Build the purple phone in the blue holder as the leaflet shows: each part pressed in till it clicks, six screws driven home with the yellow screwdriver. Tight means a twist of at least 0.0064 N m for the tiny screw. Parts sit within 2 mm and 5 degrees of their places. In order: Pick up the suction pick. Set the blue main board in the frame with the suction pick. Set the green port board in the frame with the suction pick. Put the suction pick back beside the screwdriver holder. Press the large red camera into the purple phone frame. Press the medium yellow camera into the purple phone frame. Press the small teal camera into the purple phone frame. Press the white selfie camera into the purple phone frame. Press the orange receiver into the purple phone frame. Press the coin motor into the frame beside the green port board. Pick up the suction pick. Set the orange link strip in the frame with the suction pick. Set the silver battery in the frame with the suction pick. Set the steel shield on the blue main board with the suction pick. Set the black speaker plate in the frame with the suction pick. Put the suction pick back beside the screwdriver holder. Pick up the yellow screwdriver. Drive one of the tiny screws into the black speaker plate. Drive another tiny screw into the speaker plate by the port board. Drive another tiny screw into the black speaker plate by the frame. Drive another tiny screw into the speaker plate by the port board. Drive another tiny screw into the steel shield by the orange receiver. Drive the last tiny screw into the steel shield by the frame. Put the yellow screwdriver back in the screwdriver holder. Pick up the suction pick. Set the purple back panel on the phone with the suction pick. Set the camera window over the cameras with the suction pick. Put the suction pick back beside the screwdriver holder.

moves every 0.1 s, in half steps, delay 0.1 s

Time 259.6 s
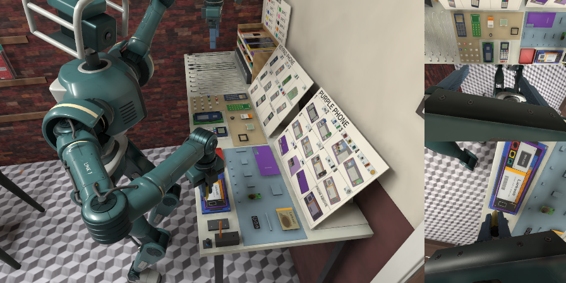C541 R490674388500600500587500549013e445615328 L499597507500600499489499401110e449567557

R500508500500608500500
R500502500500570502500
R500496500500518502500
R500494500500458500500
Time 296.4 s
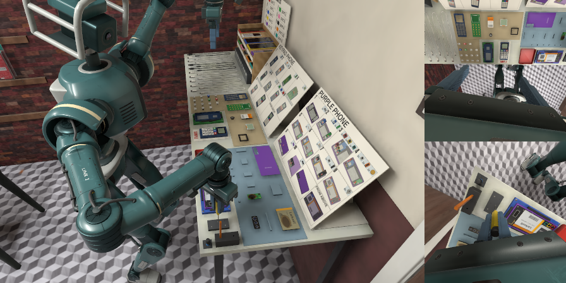C541 R499676375500600500426500567013e442620326 L499597507500600499489499401110e448567557

hold
R500504500
R500508500
hold
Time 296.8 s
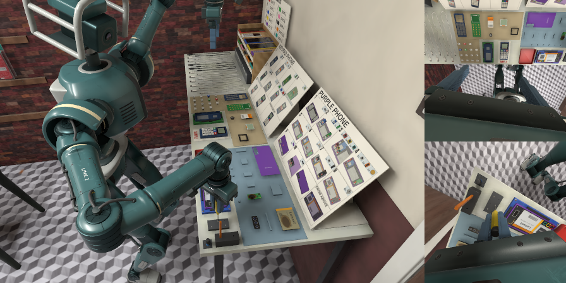C541 R499676375500600500426500567013e442620326 L499597507500600499489499401110e448567557

hold
hold
R500500498
R502496498
hold
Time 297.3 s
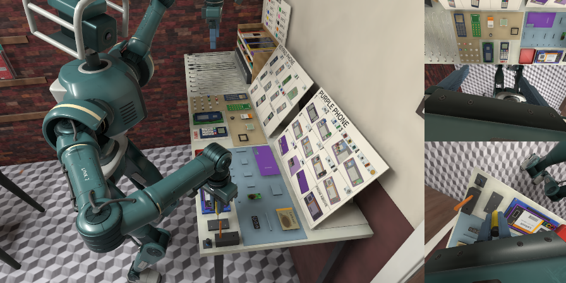C541 R499676374500600500426500567013e442620326 L499597507500600499489499401110e448567557

hold
R500504500
R500508500
hold
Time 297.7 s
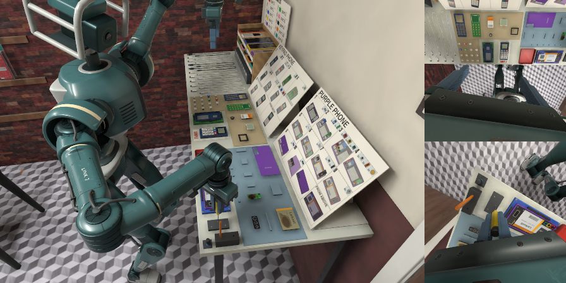C541 R499676374500600500426500567013e442620326 L499597507500600499489499401110e448567557

hold
hold
R500500500
R500496502
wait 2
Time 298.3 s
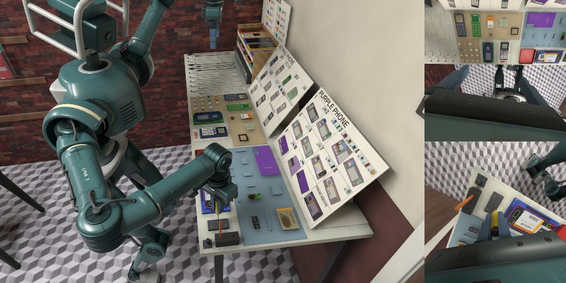C541 R499676375500600500426500567013e442620326 L499597506500600499489499401110e448567557

R498504500
R500508500
hold
hold
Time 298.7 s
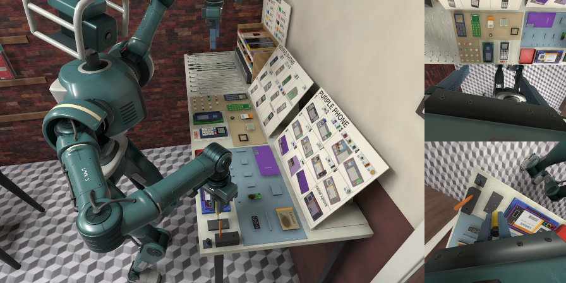C541 R499676375500600500426500567013e442620326 L499597507500600499489499401110e448567557

hold
R500500500
R500496500
R500492500
R500486500
R500488500500498500500
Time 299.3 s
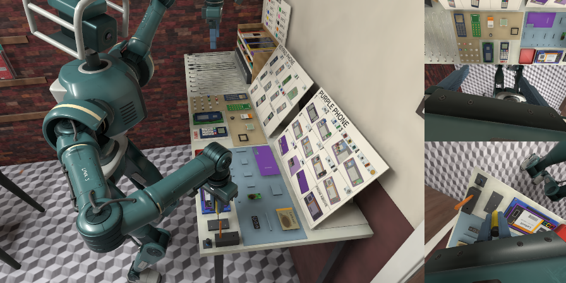C541 R499675375500600500426500567013e442620326 L499597507500600499489499401110e448567557

R500490500500490500500
R502490502500454500500
R503486506500414500500
R506486513500394502500
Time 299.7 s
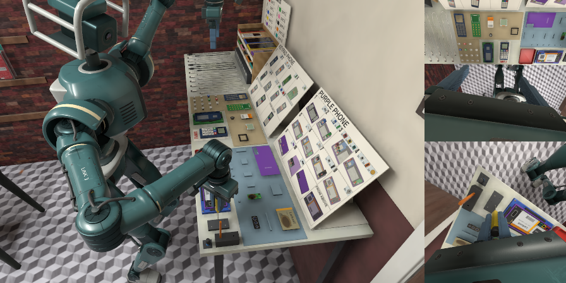C541 R499673375500600500417500555013e442619326 L499597507500600499489499401110e448567557

R507488521500388502500e518490509
R511490529500384500500
R513492532500384500500
R514496536500382500500
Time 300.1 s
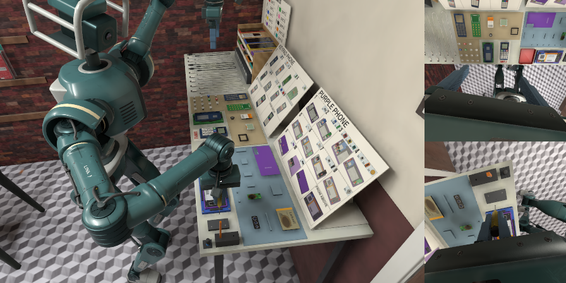C541 R501670379500600500402500478013e446618328 L499597507500600499489499401110e448566557

R514500536500384500500
R512504535500384500500
R509504529500384500500
R507506521500382500500e514496510
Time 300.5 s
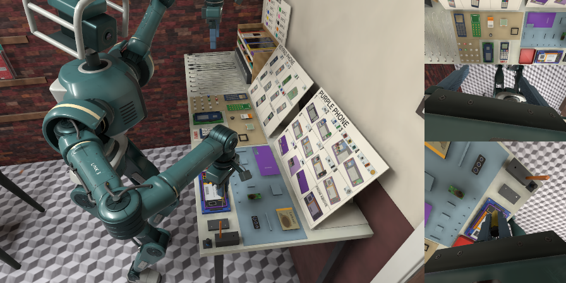C541 R504670387500600500462500408013e453619333 L499597507500600499489499401110e448566557

R506506515500384500500
R504506510500396500500
R501504506500412500500
R500502502500446500500
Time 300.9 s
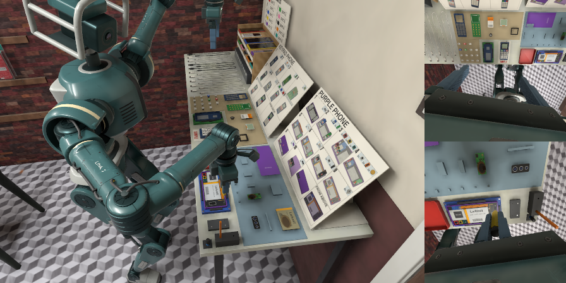C541 R505671390500600500540500408013e454619335 L499597507500600499489499401110e448567557

R500500500500480500500
R500500500500496500500
hold
hold
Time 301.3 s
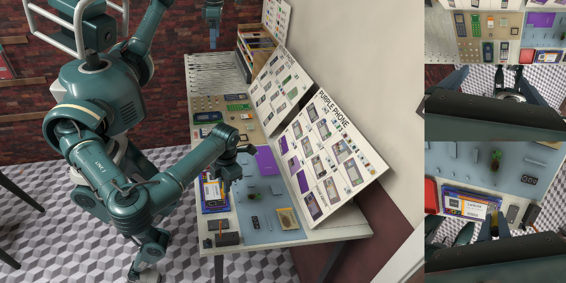C541 R505671390500600500554500416013e454619335 L499597507500600499489499401110e448567557

R500504498
R498506498
R498508498
R500506500
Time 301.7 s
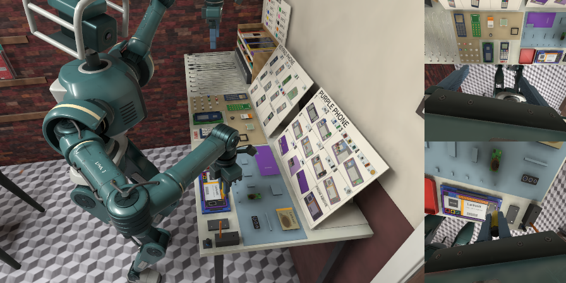C541 R505672390500600500554500416013e454619335 L499597507500600499489499401110e448567557

R500506500
R500506500
R500506500
hold
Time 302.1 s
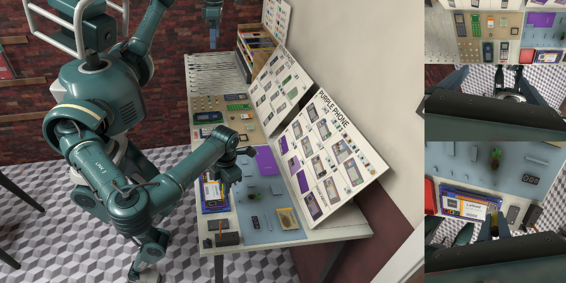C541 R505673390500600500554500416013e454620335 L499597507500600499489499401110e448567557

hold
R500506500
R500508500500508500500
R500508500500548500500
R500508500500590500500
